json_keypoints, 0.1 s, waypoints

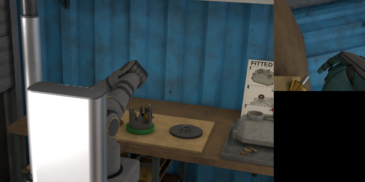R 621 265 61, 67 -14 -73, 63 63 46, 33, tips 13 8 104, 13 70 105, 6 37 62. Base. Camera -1179 -529 760, 90 30 -31, 32 -95 2
{"arm": {"points": [540.8, 281.6, 148.8, 604.6, 248.4, 49.2, 637.7, 281.7, 73.3], "thumb": [12.6, 8.1, 104.3], "index": [12.7, 70.3, 105.2], "middle": [5.6, 36.6, 62.0]}, "base": [0.0, 0.0, 0.000]}

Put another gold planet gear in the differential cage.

{"arm": {"points": [546.7, 288.0, 128.4, 608.6, 251.3, 28.8, 643.5, 282.7, 52.9], "thumb": [12.7, 7.7, 104.2], "index": [12.7, 70.6, 105.2], "middle": [5.6, 36.4, 60.6]}, "base": [-0.1, -0.8, -0.001]}
